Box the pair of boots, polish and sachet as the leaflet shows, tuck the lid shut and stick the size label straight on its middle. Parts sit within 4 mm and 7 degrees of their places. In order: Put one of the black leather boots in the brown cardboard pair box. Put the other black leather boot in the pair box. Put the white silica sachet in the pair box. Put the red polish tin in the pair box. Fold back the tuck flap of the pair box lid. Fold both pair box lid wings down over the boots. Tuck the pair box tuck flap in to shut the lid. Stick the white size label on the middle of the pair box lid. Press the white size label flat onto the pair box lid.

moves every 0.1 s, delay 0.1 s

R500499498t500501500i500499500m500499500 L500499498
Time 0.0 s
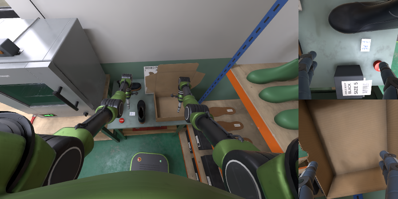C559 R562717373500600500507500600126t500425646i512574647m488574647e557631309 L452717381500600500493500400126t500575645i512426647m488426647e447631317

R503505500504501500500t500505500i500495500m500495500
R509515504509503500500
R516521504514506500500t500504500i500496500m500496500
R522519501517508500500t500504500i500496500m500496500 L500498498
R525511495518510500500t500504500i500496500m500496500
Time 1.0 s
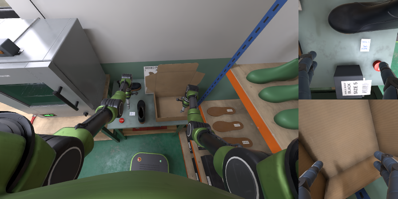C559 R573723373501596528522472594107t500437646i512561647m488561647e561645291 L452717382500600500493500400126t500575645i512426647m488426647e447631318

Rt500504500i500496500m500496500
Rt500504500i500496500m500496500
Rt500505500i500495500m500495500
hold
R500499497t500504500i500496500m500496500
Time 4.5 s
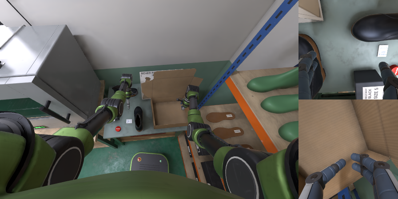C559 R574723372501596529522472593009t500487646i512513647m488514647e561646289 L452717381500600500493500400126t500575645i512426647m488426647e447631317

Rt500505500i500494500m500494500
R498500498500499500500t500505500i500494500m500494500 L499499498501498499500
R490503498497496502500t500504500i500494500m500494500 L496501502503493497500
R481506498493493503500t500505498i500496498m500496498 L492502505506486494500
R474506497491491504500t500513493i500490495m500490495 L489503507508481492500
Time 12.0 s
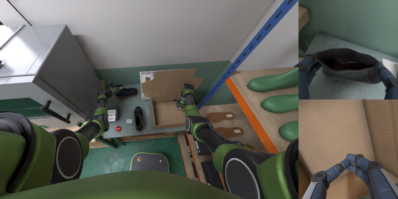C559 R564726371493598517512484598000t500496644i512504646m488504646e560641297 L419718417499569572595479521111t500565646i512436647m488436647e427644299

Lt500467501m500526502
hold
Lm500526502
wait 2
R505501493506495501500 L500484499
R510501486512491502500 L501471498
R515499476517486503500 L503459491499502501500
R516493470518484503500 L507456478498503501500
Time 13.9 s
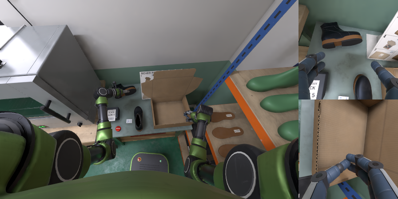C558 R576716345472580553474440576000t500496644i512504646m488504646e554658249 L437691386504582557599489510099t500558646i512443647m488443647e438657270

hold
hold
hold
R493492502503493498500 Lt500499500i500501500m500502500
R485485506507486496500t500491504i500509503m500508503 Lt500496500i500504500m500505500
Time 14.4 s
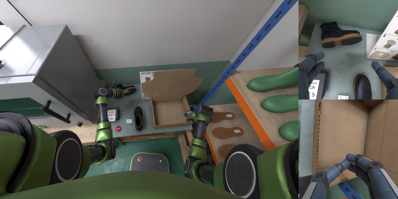C559 R576716344472580553474440576000t500496644i512504646m488504646e554658248 L437691386504582557599489509100t500559646i512443647m488442647e438656269

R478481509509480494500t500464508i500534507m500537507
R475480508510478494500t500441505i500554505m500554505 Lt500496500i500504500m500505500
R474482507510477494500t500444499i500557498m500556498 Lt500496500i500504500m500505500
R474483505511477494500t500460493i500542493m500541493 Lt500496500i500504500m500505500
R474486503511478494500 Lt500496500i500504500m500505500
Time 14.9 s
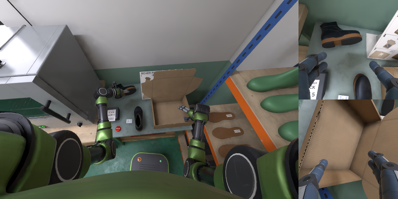C559 R567709348463576553450435558103t500438650i512559651m488559652e553658246 L437691386504582557599488509088t500554646i512448647m488449647e438656269

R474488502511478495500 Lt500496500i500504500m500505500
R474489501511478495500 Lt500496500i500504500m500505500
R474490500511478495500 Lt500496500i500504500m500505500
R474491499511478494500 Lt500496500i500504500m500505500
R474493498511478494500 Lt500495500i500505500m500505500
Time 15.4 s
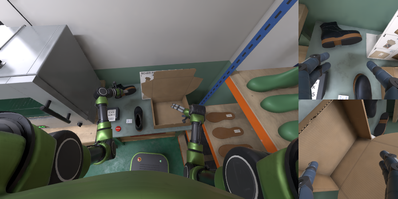C559 R556705349452571551431433529126t500426646i512574646m488574647e552658242 L437691386504582557599488509076t500548646i512453647m488456647e438656269

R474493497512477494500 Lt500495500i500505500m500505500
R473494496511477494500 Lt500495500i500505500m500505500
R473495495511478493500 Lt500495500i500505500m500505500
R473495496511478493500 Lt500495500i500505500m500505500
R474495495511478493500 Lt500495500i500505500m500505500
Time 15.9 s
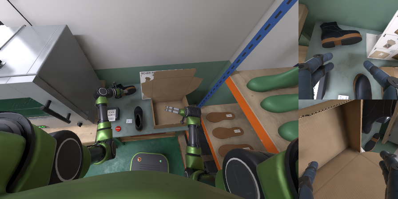C559 R545702348443569545421438495126t500425646i512574646m488574647e552658237 L437691386504582557599488509062t500541646i512460647m488463647e438656269

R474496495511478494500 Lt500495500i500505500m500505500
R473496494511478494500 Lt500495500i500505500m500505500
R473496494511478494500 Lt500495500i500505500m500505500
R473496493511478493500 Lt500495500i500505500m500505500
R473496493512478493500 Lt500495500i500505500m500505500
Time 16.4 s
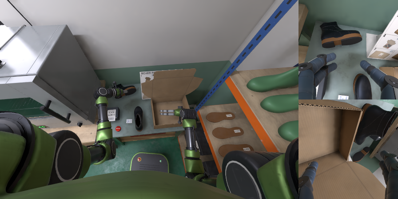C559 R534701346437568537423449462126t500425646i512574646m488574647e552657233 L437691386504582557599488509048t500534646i512467647m488470647e438656269

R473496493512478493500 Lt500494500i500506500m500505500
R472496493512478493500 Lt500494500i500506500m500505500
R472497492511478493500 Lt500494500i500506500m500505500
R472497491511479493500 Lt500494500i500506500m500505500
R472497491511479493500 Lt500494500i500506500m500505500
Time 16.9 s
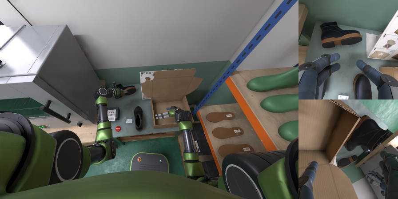C559 R522699343434570527435465432126t500425646i512574646m488574647e554657230 L437691386504582557599488509032t500525646i512475647m488477647e438656269

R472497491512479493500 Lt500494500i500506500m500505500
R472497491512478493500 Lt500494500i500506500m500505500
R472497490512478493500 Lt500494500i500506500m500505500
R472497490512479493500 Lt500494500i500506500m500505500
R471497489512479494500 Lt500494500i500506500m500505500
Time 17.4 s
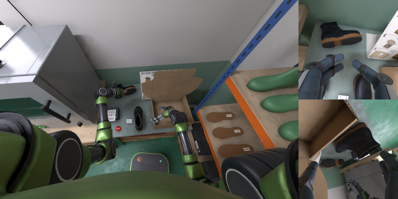C559 R511699340435573519456484412126t500425646i512574646m488574647e556657229 L437691386504582557599488509015t500516646i512484647m488484647e438656269

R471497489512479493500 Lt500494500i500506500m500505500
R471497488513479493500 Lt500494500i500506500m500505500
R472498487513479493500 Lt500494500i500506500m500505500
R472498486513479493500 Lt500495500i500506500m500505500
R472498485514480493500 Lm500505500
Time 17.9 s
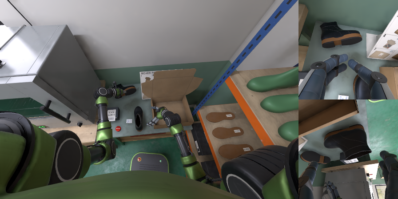C559 R499698335438577513484504401126t500425646i512574646m488574647e558657228 L437691386504582557599488509000t500507646i512492647m488491647e438656269

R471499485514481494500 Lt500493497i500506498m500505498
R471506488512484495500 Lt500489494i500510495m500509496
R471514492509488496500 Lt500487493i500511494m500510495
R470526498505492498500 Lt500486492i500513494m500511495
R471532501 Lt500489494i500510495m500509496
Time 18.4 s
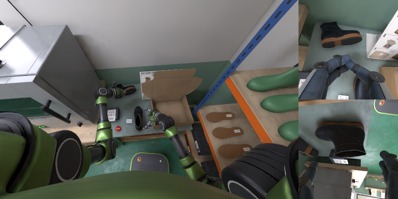C559 R487700331441580512507520402126t500425646i512574646m488574647e560657229 L437691386504582557599488509000t500502644i512497646m488496646e438656269

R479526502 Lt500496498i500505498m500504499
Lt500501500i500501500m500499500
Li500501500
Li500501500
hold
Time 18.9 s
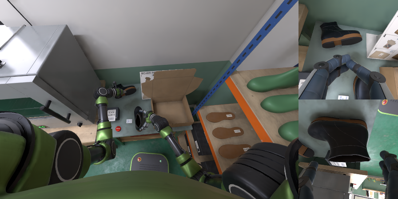C559 R481708331441580512510521403126t500425646i512574646m488574647e559657234 L438691386504582557599488509000t500504644i512496646m488495646e439656269

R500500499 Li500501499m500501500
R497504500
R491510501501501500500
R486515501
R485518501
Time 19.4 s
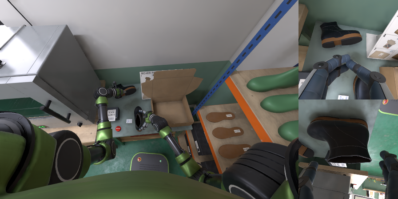C559 R479710332441580512509522403126t500425646i512574646m488574647e559657235 L437691386504582557599488509000t500504644i512496646m488495646e438656269

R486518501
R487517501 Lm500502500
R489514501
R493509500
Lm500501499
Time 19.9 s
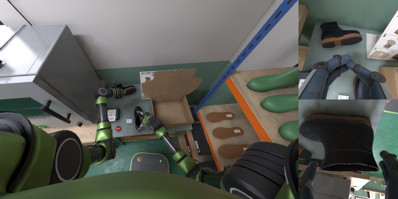C559 R474717333441580513509522403126t500425646i512574646m488574647e557658239 L438691386504582557599488509000t500504644i512496646m488496646e439656269

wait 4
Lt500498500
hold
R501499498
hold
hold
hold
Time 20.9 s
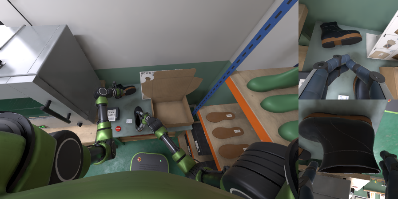C559 R473718332441580513509522403126t500425646i512574646m488574647e557658239 L438691386504582557599488509000t500504645i512496646m488495646e439656269

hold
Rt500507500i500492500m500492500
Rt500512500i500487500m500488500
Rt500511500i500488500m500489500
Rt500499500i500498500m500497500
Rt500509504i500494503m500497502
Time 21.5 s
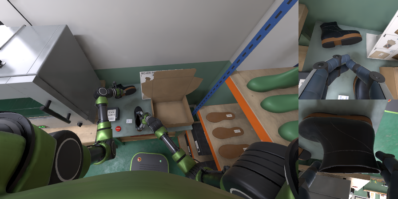C559 R473718333441580513509522403114t500433645i512565646m488562647e557658239 L438691386504582557599488509000t500504645i512496646m488495646e439656269

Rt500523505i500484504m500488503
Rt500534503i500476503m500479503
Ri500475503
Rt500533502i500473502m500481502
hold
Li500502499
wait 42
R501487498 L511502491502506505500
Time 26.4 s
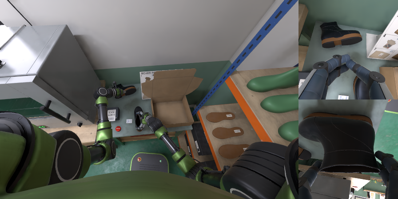C559 R473717333441580513509522403109t500435646i512564647m488559648e556658239 L437691386504582557599488509000t500504645i512496646m488495646e439656269

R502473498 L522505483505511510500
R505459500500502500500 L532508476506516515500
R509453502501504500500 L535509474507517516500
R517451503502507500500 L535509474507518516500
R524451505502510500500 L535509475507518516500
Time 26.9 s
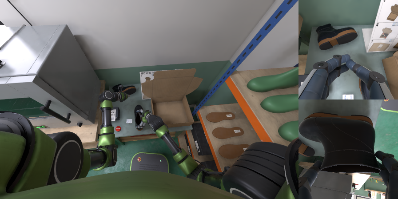C559 R475706333442580514507521403109t500436647i512565647m488559648e558658238 L447693379501579562600504493000t500504645i512496646m488495646e441658262

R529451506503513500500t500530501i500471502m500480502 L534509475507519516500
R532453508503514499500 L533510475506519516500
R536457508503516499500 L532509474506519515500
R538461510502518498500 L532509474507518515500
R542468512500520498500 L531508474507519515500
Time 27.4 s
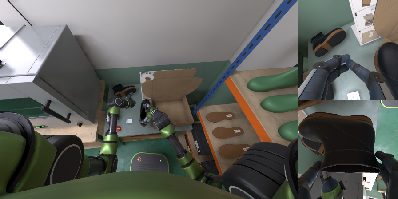C559 R487688336446580526489524403109t500436646i512565647m488559648e560657232 L460698370501573568591527469000t500504645i512496646m488495646e443658252

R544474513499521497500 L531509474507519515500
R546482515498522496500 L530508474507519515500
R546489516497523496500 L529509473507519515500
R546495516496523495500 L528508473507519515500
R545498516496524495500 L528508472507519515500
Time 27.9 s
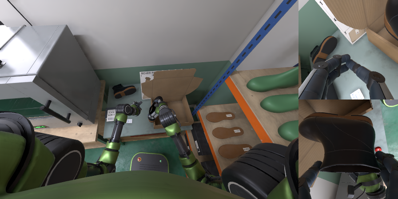C559 R505680343459583537462521410109t500436646i512565647m488559648e560657231 L473701360505567574572549451000t500504645i512496646m488495646e441658243

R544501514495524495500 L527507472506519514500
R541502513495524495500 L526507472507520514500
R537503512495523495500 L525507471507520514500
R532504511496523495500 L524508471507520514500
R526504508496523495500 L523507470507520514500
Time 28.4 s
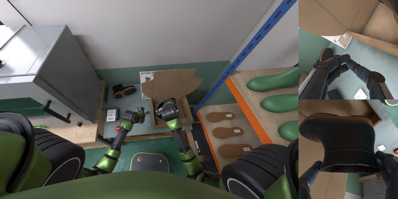C559 R523681349477588541436518426109t500436646i512565647m488559648e557658235 L484704349513561578545567441000t500504645i512496646m488495646e436657236

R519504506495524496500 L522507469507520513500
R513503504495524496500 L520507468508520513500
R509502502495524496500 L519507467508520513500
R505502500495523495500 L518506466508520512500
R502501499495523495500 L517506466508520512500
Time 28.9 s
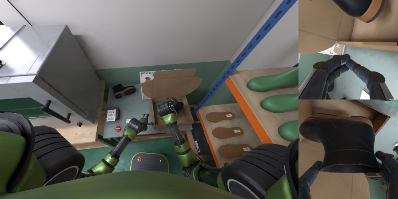C559 R530683352494592540415517450109t500436646i512565647m488559648e553658244 L493707337523556579514579440000t500504645i512496646m488495646e429655232

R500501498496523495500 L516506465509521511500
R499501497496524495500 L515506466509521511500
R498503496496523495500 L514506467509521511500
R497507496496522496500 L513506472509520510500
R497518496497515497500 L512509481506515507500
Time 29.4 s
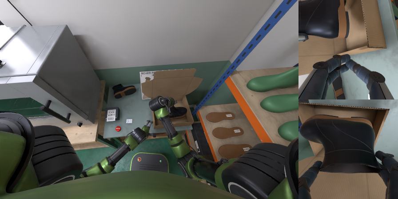C559 R531685351512594533404520478108t500436646i512565647m488558648e548657254 L500710324538551577485586451000t500504645i512496646m488495646e420653230

R498530496 L512511492504509504500
R499540496499503498500 L511513502
R500545496 L511513509
R499548496 L510514513
R499546496 L509515515
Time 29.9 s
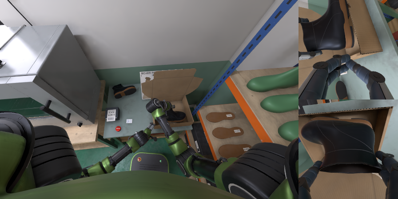C559 R530699350517594530403522488107t500437646i512565647m488558648e546657257 L504714322543550575475587457000t500504645i512496646m488495646e419653233

R499533497 L509515516
L508514514
L506510510
hold
hold
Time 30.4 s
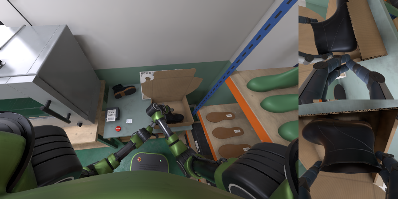C559 R530710349517594530403521488107t500437646i512565647m488558648e546657256 L507720328543550575475587457000t500504645i512496646m488495646e426655237

hold
hold
hold
hold
R499498499
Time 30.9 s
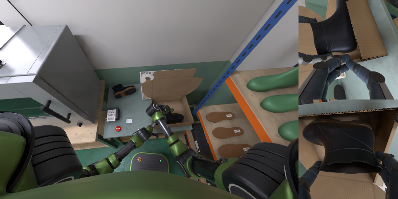C559 R530710350517594530403521488107t500437646i512565647m488558648e546657256 L507720329543550575475587457000t500504645i512496646m488495646e426655237

L500500499
hold
hold
hold
hold
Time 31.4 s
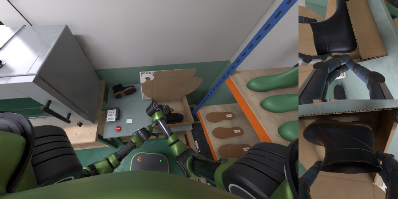C559 R529710350517594530403521488107t500437646i512565647m488558648e546657256 L507720329543550575475587457000t500504645i512496646m488495646e426655237

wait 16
R500499499499500499500
R499502498497501499500 L500502499
R498506496495501498500 L500505499
R497509495494501498500 L500508499
R497510495494501498500 L500509499
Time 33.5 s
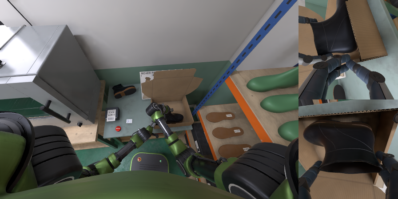C559 R529711349518595527403521488107t500437646i512565647m488557648e545657257 L507721329543550575475587457000t500504645i512496646m488495646e426656237

R498509496496501499500 L500509499
R499507499 L500507499
R499505506500499500500 L500506498t500495498i500506498m500504498
R499504514502498500500 Lt500487492i500513494m500513494
R498504522504497500500 Lt500481487i500519490m500519490
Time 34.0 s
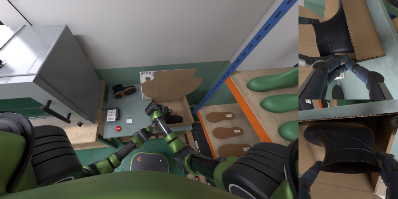C559 R528715349518596523403521488107t500437646i512565647m488557648e544657260 L507724329543549575476587457000t500501644i512495646m488494646e427656238

R498505526505496501500 Lt500483488m500518491
R498507528505495501500 Lt500487491i500515492m500514493
R499510529506494502500 L501500500t500493495i500510495m500509495
R499512529506494503500 Lt500499499i500504498m500504498
R499515528507494504500 Lt500505502i500499501m500499501
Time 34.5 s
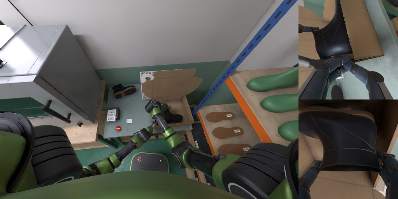C558 R527717359517594528404522485107t500438646i512566646m488558648e542655266 L508725329543550575475587457000t500499641i512497645m488497645e428656239

R500518526506494504500 Lt500505502i500499501m500498501
R500520525506494504500 Lt500505502
R501523523506494504500
R502525522506494505500
R502527519506494506500t500527503m500479503
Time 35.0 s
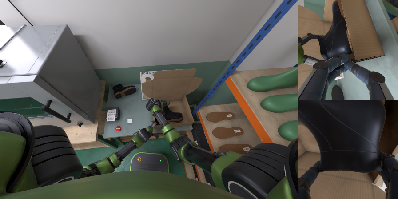C558 R526722371512592536404521479106t500438646i512564646m488559648e540653273 L508725329543549575476587457000t500500642i512495647m488494646e428656239

R503528516506495507500 Lt500505502i500500499
R504528511504495507500
R504526504502496507500
R503524493496497505500
R502520483491499503500t500526502i500472503m500492501 Li500500501
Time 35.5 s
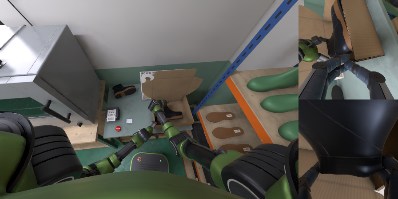C559 R525732378504591542405517473099t500440647i512562646m488551650e539651277 L508725329543550575476587457000t500500641i512495646m488494646e428656238

R503519475487500501500t500527501i500471503m500499500
R502517473485502501500
R501516475485502501500 Lt500502500i500503499m500503499
R500515479486503501500t500524502 Lt500506502i500500499m500499500
R498513484487504501500t500523502i500474503 Li500499500m500499500
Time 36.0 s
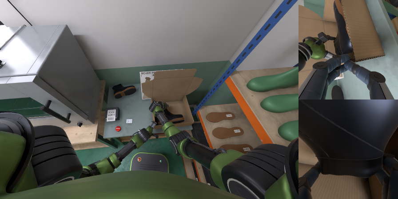C559 R526739371503596527406512469097t500441647i512563646m488547650e538651278 L507724329543550575476587457000t500500641i512495647m488495646e427656238

R498512487487504501500t500522502i500473503m500499500 Li500499500
R498507491i500471503
R499504493 Lt500497498i500507497m500507497
R500501495498502501500 Lt500488492i500514493m500514493
R500500496t500525502i500469503 Lt500484488i500518490m500518490
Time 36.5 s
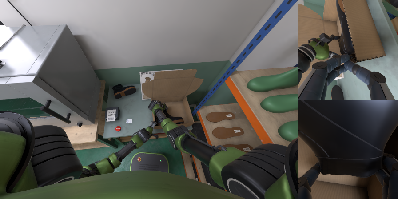C559 R525744366504599513405508470098t500440647i512563646m488547650e536648284 L507725328543550575475587457000t500500640i512495646m488495646e427656238

Lt500490493i500512494m500512494
Lt500496497i500506497m500506497
Lt500502501i500501500m500500501
Lt500508504i500495503m500495503
L501501499
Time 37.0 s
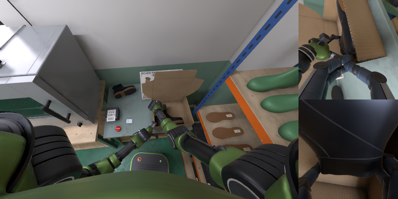C559 R525744365505599512405508470098t500441647i512563646m488547650e536647284 L507725328543550575475587457000t500500639i512497645m488497645e427656238

L501503499t500504501i500499500m500499500
L501505499t500494496i500509495m500509495
L500506499t500486490i500516490m500516490
L500506499i500516491m500516491
L500505499i500514492m500514492
